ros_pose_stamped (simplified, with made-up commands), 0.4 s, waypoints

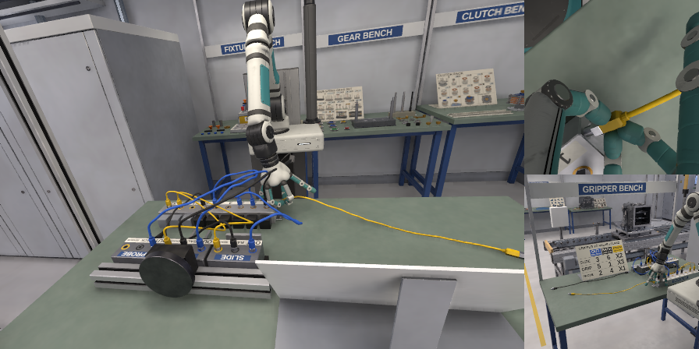R 447 48 45, 1 24 -97, 100 -6 0, 12, tips 0 -15 133, 100 -32 140, 9 11 132, -6 11 132, -90 -29 145. Base. Camera 1152 86 473, -90 -13 -41, -10 99 -11
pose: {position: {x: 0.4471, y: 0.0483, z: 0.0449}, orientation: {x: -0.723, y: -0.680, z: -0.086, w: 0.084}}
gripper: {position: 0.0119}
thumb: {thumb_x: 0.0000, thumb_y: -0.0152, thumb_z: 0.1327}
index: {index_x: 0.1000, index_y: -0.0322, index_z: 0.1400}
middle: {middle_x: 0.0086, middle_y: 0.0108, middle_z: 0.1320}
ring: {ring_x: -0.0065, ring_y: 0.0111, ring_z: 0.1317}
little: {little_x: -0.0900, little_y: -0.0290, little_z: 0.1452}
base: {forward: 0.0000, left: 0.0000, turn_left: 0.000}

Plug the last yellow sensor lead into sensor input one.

pose: {position: {x: 0.4486, y: 0.0449, z: 0.0479}, orientation: {x: -0.723, y: -0.681, z: -0.086, w: 0.082}}
gripper: {position: 0.0004}
thumb: {thumb_x: 0.0000, thumb_y: -0.0043, thumb_z: 0.1236}
index: {index_x: 0.1006, index_y: -0.0326, index_z: 0.1399}
middle: {middle_x: 0.0016, middle_y: 0.0029, middle_z: 0.1250}
ring: {ring_x: -0.0015, ring_y: 0.0022, ring_z: 0.1248}
little: {little_x: -0.0900, little_y: -0.0289, little_z: 0.1453}
base: {forward: 0.0000, left: -0.0002, turn_left: -0.001}
